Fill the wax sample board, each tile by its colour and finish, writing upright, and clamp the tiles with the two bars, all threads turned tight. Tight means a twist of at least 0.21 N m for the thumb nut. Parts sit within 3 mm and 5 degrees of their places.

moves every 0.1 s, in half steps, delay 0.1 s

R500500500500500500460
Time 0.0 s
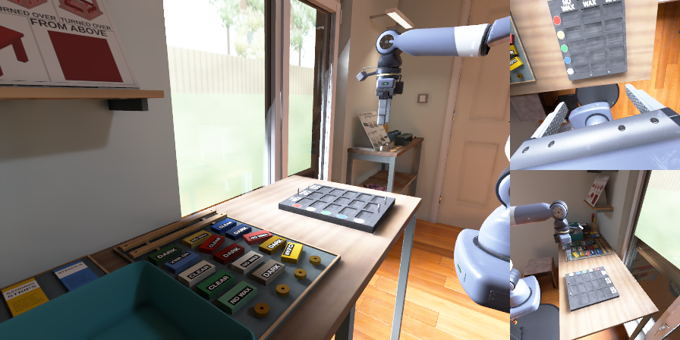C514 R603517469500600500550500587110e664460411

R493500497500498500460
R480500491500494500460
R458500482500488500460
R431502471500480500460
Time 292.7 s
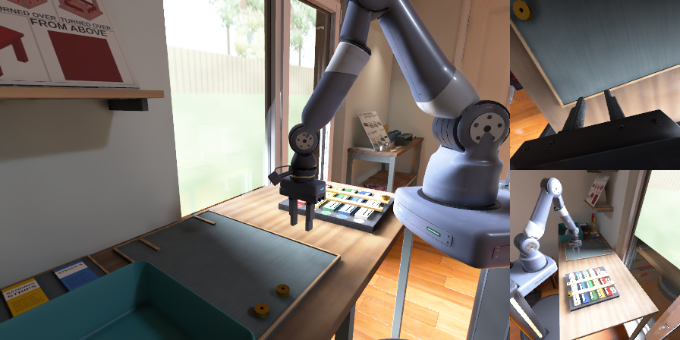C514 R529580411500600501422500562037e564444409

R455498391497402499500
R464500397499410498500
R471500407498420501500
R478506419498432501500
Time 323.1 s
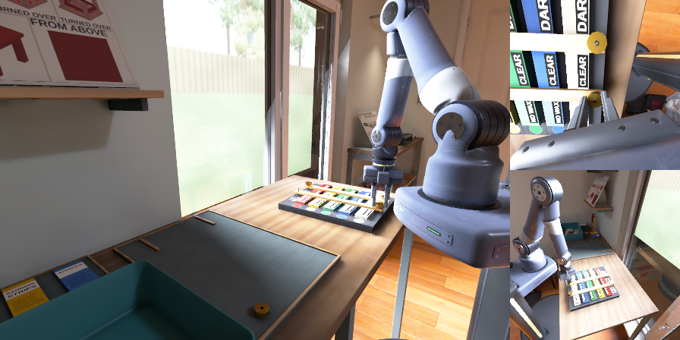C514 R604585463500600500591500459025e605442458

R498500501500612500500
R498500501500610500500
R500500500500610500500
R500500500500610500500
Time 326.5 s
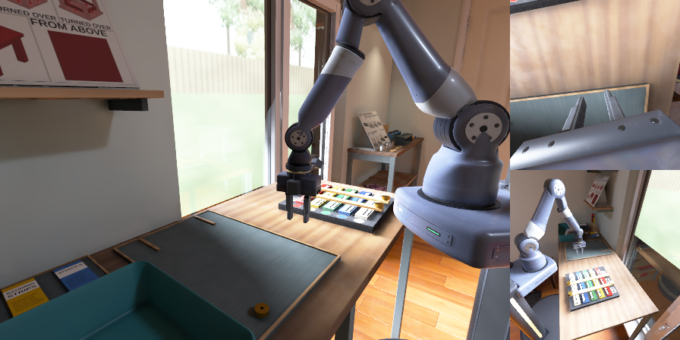C514 R528580422501600500591500457036e564445416

R429498398498422501500
R437500388498420501500
R449500388498424501500
R456500381498422501500
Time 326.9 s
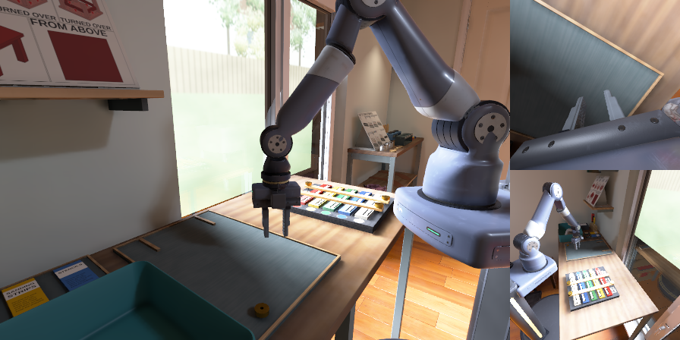C514 R511580396500600501597499524036e557451398

R467498383498424501500
R479498390498430501500
R489500402500440500500
R494508418500448500500
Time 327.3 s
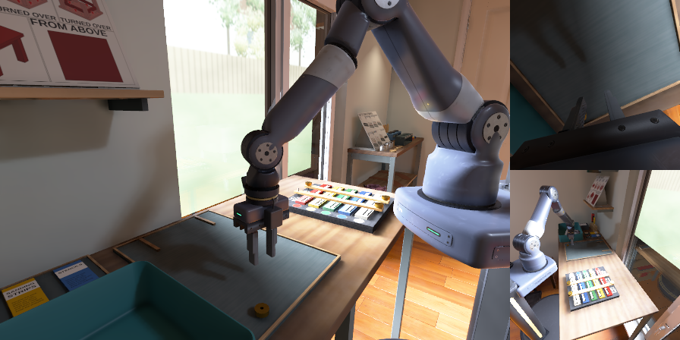C514 R504580374500600500574500567036e555455387

R500516433497456499500
R501522450497468499500
R502526463498478501500
R502524477498486501500
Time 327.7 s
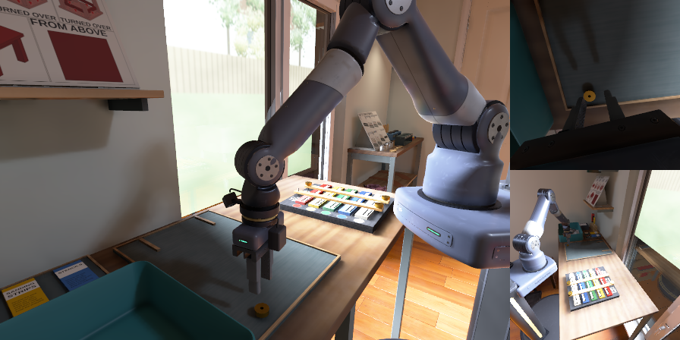C514 R504584358501600500547499588036e554460378

R502518489500492500500
R502510496
hold
hold
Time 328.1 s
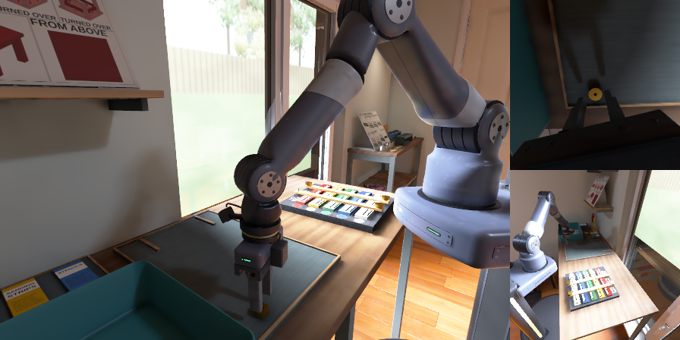C514 R504588354500600500541499591036e553463375

hold
R501500502
hold
R501498502
hold
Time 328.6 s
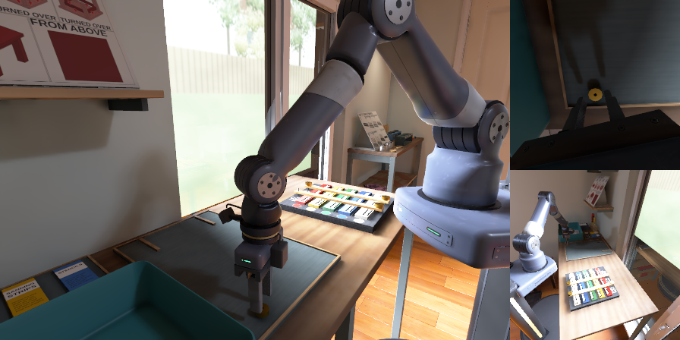C514 R504588354500600500541500591036e553464375

hold
hold
R502498503
R503498505
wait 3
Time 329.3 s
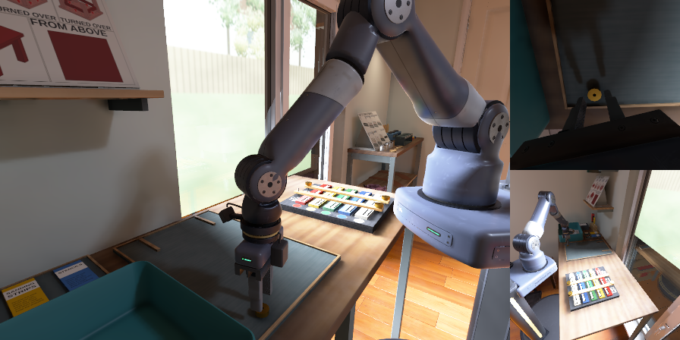C514 R504588355500600500541500591036e553463375

R503508501
R503518501
R503522501
R501520502
R501516502
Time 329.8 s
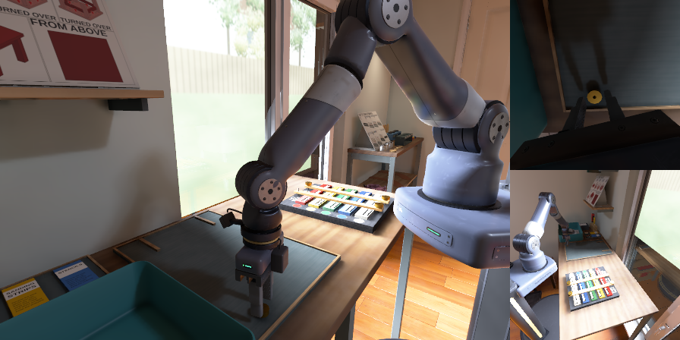C514 R504592355500600500541500591036e552465375

R501510502
hold
hold
R501498502498500501479
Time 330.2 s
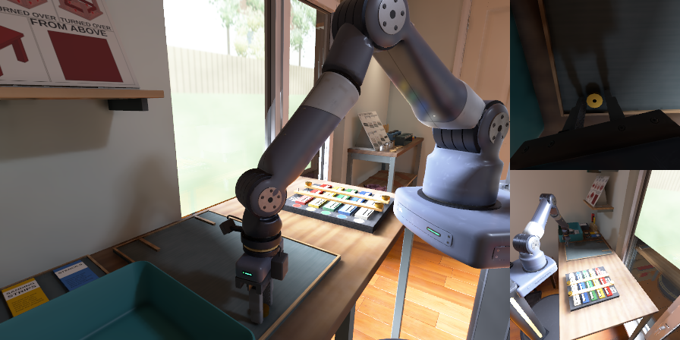C514 R504594355500600500541500591036e550467374

hold
R504498502500500500500
hold
hold
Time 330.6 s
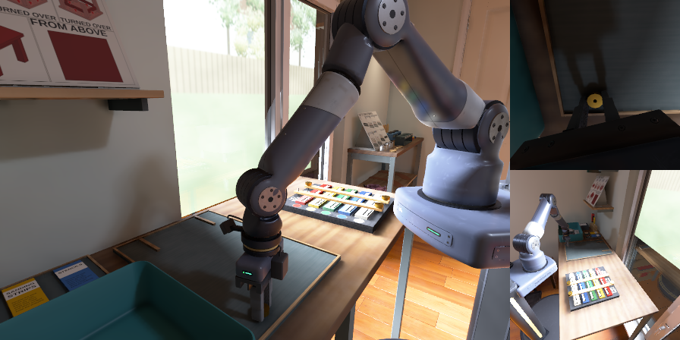C514 R504594355500600500541500591026e551467374

R501498502
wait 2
R501490502
R502478506
R506460520500492500500
R512444537500482500500
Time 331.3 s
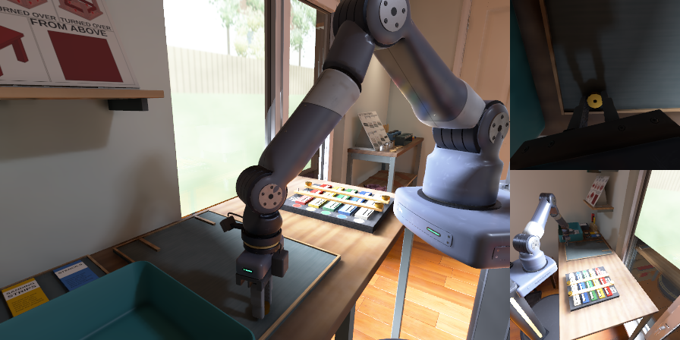C514 R504592355500600500541500591025e551466375

R519442566500472500500
R525450591500462500500
R529466610500452500500
R532482622502446499500
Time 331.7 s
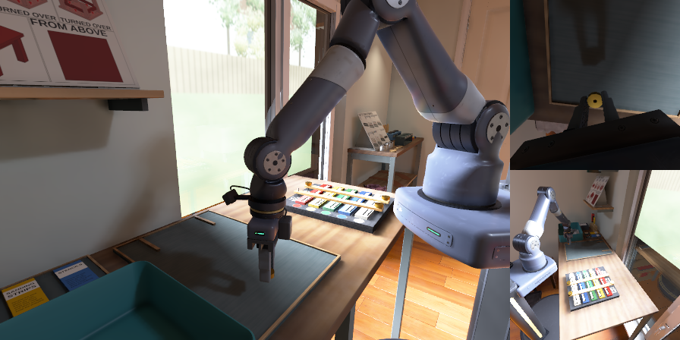C514 R508581368500600500521500598025e557455384

R534494626502444499500
R535498623500444500500
R533498624500444500500
R534498626502444499500
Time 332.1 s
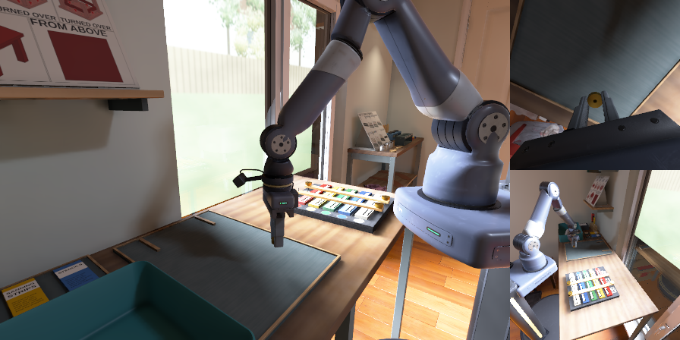C514 R514579395500600499480501598025e560448399

R532500622502444499500
R534500626502444499500
R534498626502444499500
R532498622501444502500
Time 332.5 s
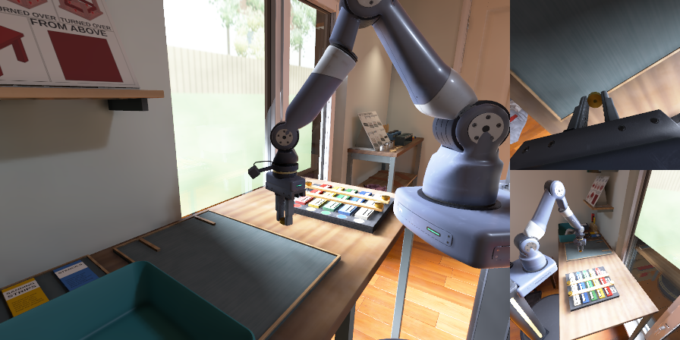C514 R521579422500600499441501581025e563446416

R530500624501444502500
R531500625502444499500
R532498627502442499500
R533498624502444499500
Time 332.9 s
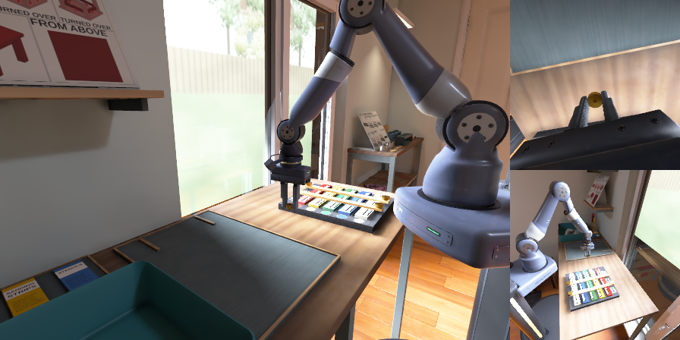C514 R529579453500600499411500545025e568447435

R530500624503444501500
R531500625501444502500
R531500621500446500500
R529498615502448499500
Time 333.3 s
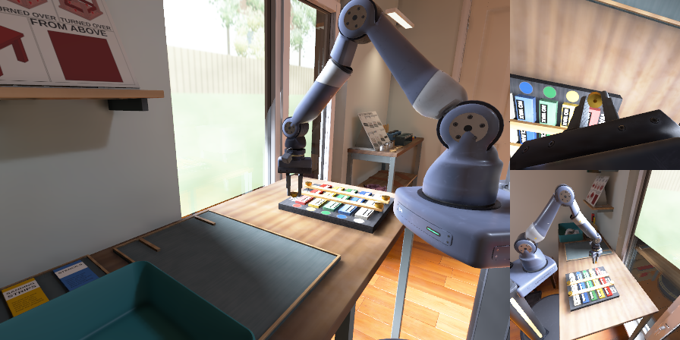C514 R535579476500600500401500510025e573450446

R525498598502454499500
R523498587500460500500
R519500569501468502500
R514500558501474502500
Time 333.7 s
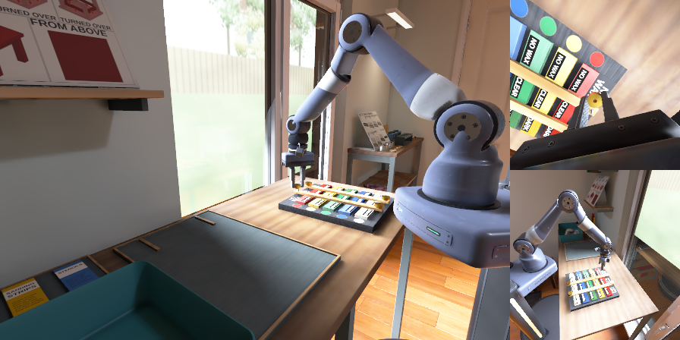C514 R541579498500600499403500476025e577455457

R511500538502482499500
R507502526502488499500
R503506512500494500500
R500508504
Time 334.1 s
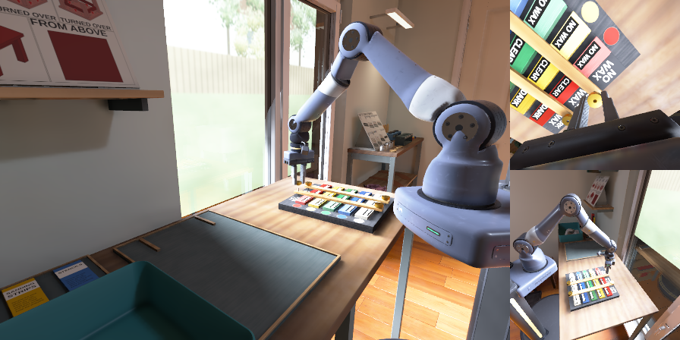C514 R543579508500600500408500461025e579459462

R500508500
R501506497
hold
R502500499
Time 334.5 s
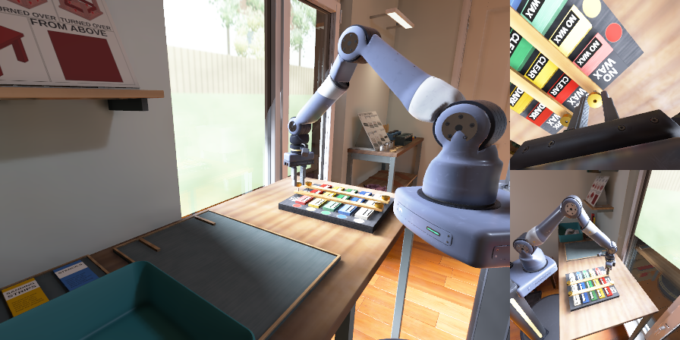C514 R543581509500600500408500460025e578460463

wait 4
R501498497
R500498496
hold
hold
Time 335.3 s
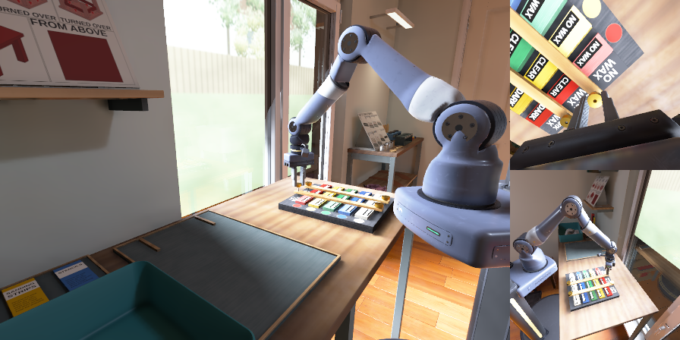C514 R543581509500600500408500460025e578460463

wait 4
R502502496
R502504496501500502500
hold
R502502499
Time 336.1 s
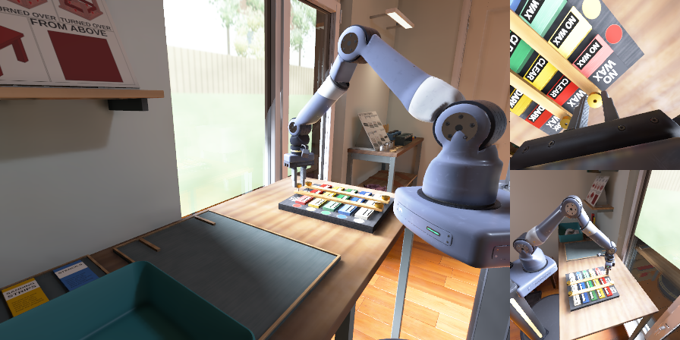C514 R543582508500600500408500460025e578460463

R502504499
R502504499
R500502500
R499504498
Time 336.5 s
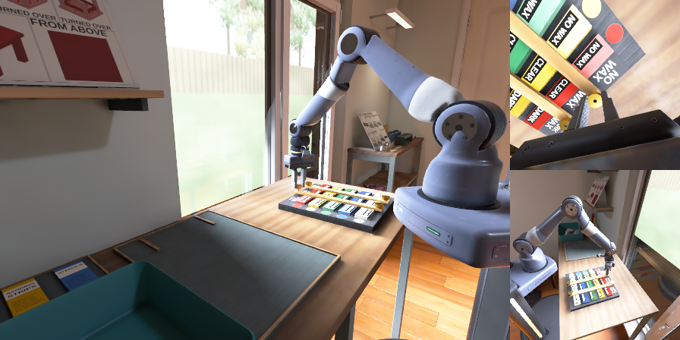C514 R543583508499600500408499460025e578461463

R501502497
hold
R502498499
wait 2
R502502499
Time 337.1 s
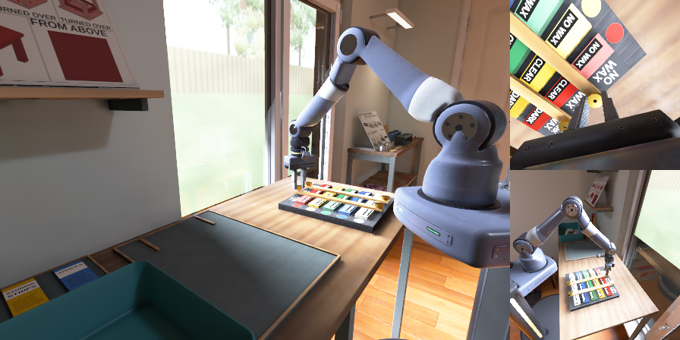C514 R543584508499600500408499460025e578461464

R502504499
R502504499
R501504497
hold
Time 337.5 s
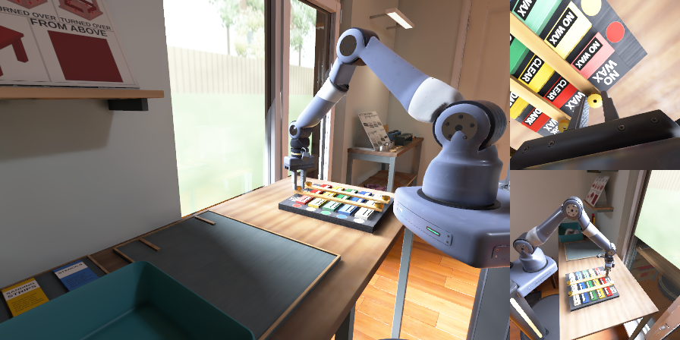C514 R543585508499600500408499460025e578462464

R501504497500506500500
R501502497498546501500
R501502497498590501500
R499502498500610500500
R499502498500616500500
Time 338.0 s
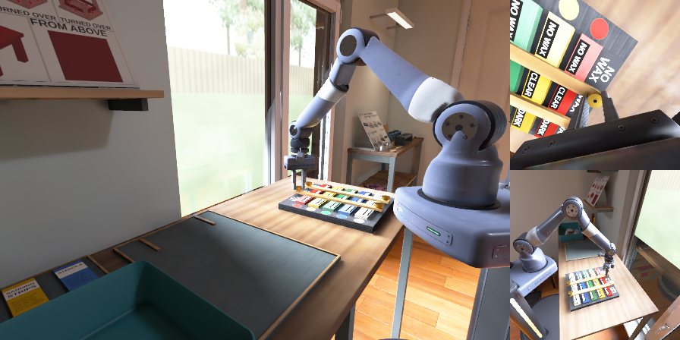C514 R543585508499600500400499493025e578462464

R499502498498616501500
R499502498498614501500
R499502498498616501500
R499502498498614501500
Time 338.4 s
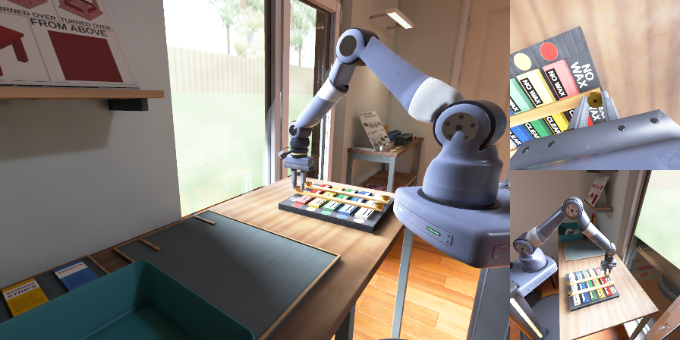C514 R543585508499600500430499572025e577462464

R500502500498614501500
R500502500498616501500
R500502500500614500500
R500502500500616500500
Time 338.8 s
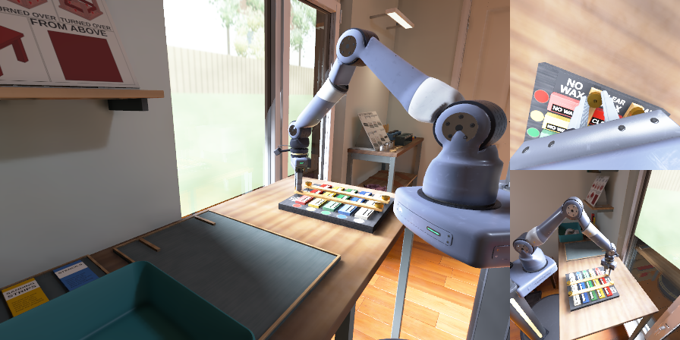C514 R543585508499600500508500600025e577462464

R500502500498616501500
R502502499498614501500
R502502499500614500500
R502502499500616500500
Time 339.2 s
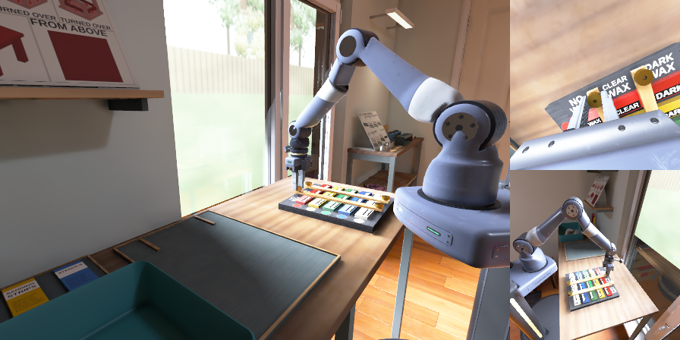C514 R543585509499600500580500559025e577462464

R502502499498616501500
R502502499498616501500
R502502499500616500500
R502502499500614500500
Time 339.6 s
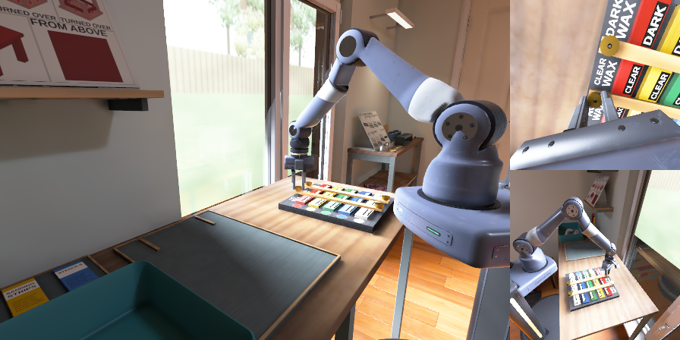C514 R543585509500600500594500466025e577462464

R502502499500614500500
R502502499500616500500
R501502497500616500500
R501502497500614500500
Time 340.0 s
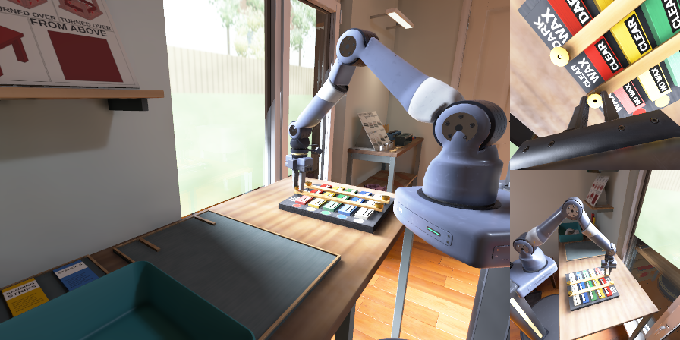C514 R543585509500600500546500411025e577462464

R501502497500614500500
R501502497500612500500
R501502497500590500500
R501502497500568500510
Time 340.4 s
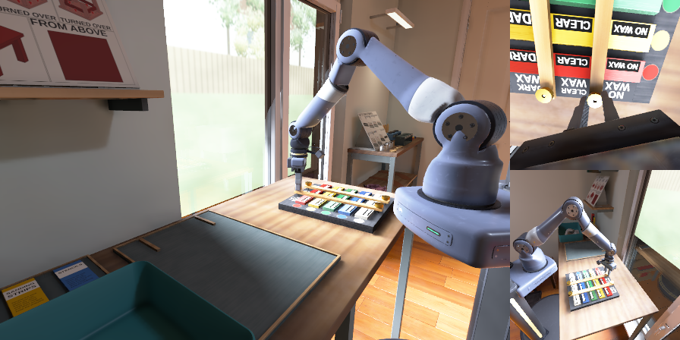C514 R543585508500600500464500407025e577462464

R501502497500538500508
hold
hold
hold
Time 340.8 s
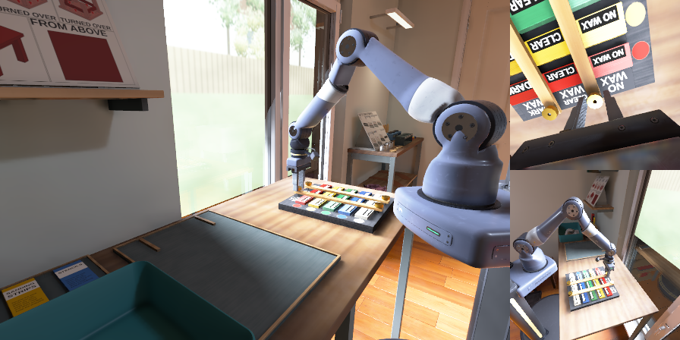C514 R543585508500600500437500423033e577462464

hold
R500498500500452500500
R500498500500402500500
R500498500500382500500
R500498500501382502500
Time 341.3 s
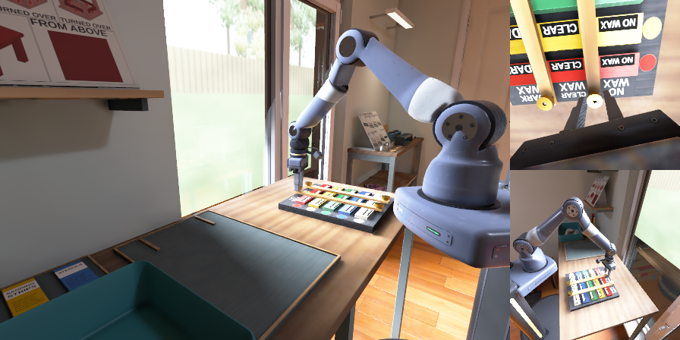C514 R543585508500600500467500405033e577462464

R500498500501384502500
R502498499500384500500
R502498499500386500500
R502500499500384500500
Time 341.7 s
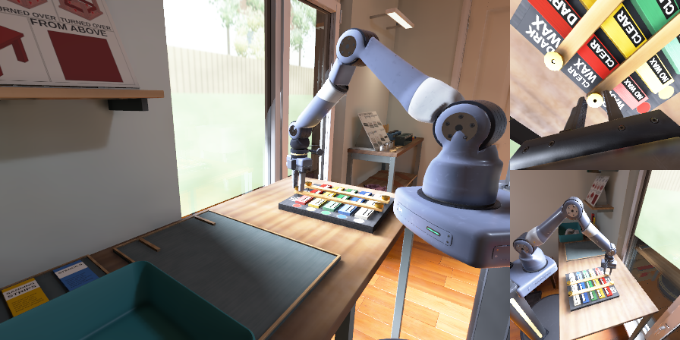C514 R543585508499600500553500415033e577462464

R502500499500386500500
R500498500500386500500
R500498500500382500500
R501498497500384500500
